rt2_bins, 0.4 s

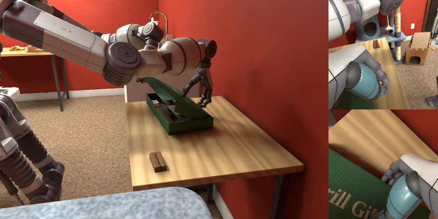R 788 28 85, -60 -8 -80, 79 12 -60, 84, tips 21 5 153, 30 109 154, 6 110 154. L 540 91 186, -37 -4 -93, -13 99 1, 0, tips 21 -50 153, 30 -65 154, 5 -63 154. Base. Camera 459 -1064 502, 16 91 -38, 98 -17 -1

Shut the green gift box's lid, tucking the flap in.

0 128 128 128 128 128 128 81 128 126 128 128 129 128 128 128 128 138 128 112 126 128 128 254 128 128 128 128 128 128 128 128 128 128 128 128
